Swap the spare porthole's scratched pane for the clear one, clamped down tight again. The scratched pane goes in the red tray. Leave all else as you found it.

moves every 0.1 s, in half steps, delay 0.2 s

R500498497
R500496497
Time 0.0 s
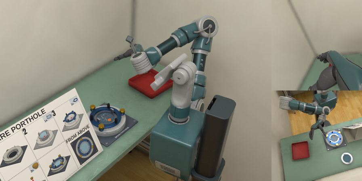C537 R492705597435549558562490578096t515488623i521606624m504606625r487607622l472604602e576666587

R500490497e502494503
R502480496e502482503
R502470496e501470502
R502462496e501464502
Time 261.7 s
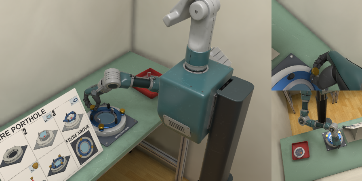C537 R456763568500600500418500557027t518527624i524567625m507572626r490542557l478541551e557732572

Ri500498500r500500502l500500502
Rr500500502
Rr500500502l500500502
Rr500500502
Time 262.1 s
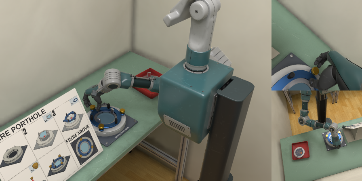C537 R457763568500600500418500557041t516520624i524576625m507575625r490541562l479539557e557732572

Rr500500502l500500502
R500498497r500500502
R500486497500498500500
R500468497500492500500
R503454494501474501500
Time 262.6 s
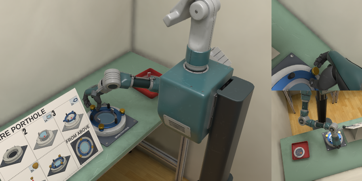C537 R457763567500600500417500556040t515520624i523574625m507574625r490540566l478539560e557732572

R504450487501448501500
R508460477503430503500
R513480466503422503500
R516494457503422500500
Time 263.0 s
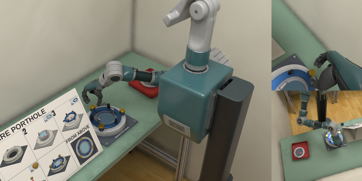C537 R457755566500600501406499534040t515520624i523574625m507574625r490540566l478539560e558728576

R516500454503422500500
R515500456501422501500
R515500456501422501500
R516498457501422501500
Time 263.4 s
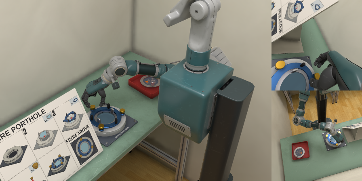C537 R460753558498600503402498480040t515520624i523574625m507574625r490540566l478539560e562722583

R516500457499422501500
R515500459499422501500
R513502460499422501500
R515500461500422503500
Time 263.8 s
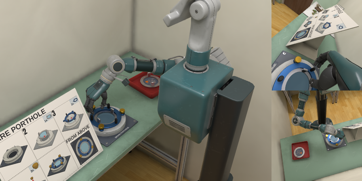C537 R464753549495600501432497427040t515520624i523574625m507574625r490540566l478539560e559717586

R515500461500422503500
R515500461500422503500
R512500462500422500500
R512506462500424500500
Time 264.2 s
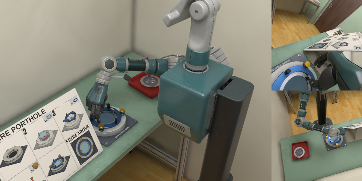C537 R467753542493600497481496402040t515520624i523574625m507574625r490540566l478539560e550716584

R512514464499424501500
R511526471499440501500
R507538481500464500500
R504542493501484501500
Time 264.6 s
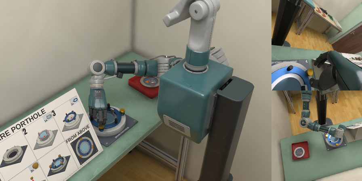C537 R469756535495600493531495405040t515520624i523574625m507574625r490540566l478539560e538715580

R503534497
R501522499
R500510497501502499500
hold
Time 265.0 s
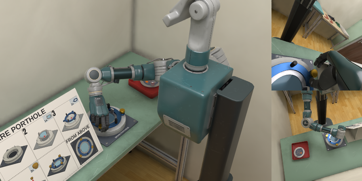C537 R470763535494600493538496408040t515520624i523574625m507574625r490540566l478539560e538717578

hold
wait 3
R499500499
R497500497
hold
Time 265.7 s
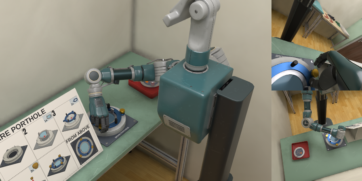C537 R470763535495600494537496407040t515520624i523574625m507574625r490540566l478539560e537717577

hold
Rt499499500
Rt499503500i500497500m500497500
Rt500505500i500496500m500496500
Ri500496500m500496500
Rt500504500i500496500m500496500
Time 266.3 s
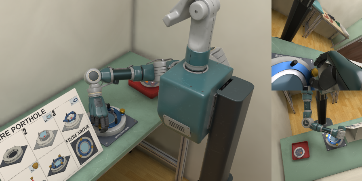C537 R469763535495600494537496407035t515522624i523572625m507572625r490540566l478539560e537717577

Rt500504500i500496500m500496500
Rt500504500i500496500m500496500
Rt500499500i500496500m500496500
Ri500496500m500496500
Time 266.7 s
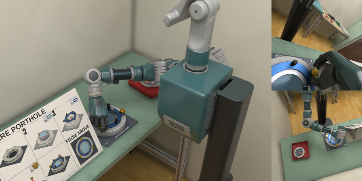C537 R469763535495600494537496407027t515525624i523567625m507568625r490540566l478539560e537717577

Ri500496500m500496500
Ri500496500m500495500
Ri500496500m500495500
Ri500499500m500495500
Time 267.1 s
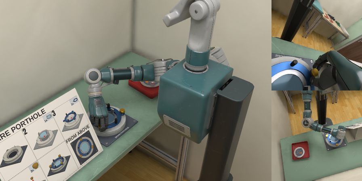C537 R469763535495600494537496407023t515524624i524562625m507562625r490540566l478539560e537717577

Rt500505499i500499499m499499499
Rt501511498i499496499m499497498r500500498l501500498
Rt501514497i499494498m499496497r500500497
Rt501512497m500495497l501500497
R501500499500506500500t501512498i499493498m500494498r500500497
R501500499499534499500t501512497r500500497l501500498
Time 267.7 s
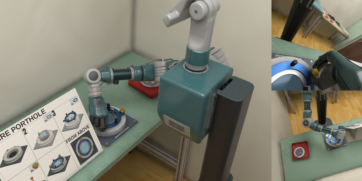C537 R469764535495600493537496407019t515526624i524561625m506560625r490540564l479539558e537717577

R501500499494566497500m500493498l500500498
R501500499493594496500t502513497i499492498r500500497l500500498
R501500499494608494500t505513497l500500498
R500500500494614492500t509513497m499491496r499500497l500501498
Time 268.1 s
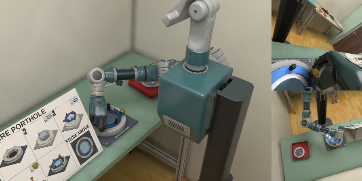C537 R469764535495600493508493401018t511527624i524560625m507561625r491540561l479539555e548721580

R501500499493616493500t512513498r499501498l500501498
R500500500493614493500
R501500499494612494500
R501502499494614494500t511512497m499489495r500501499l500501499
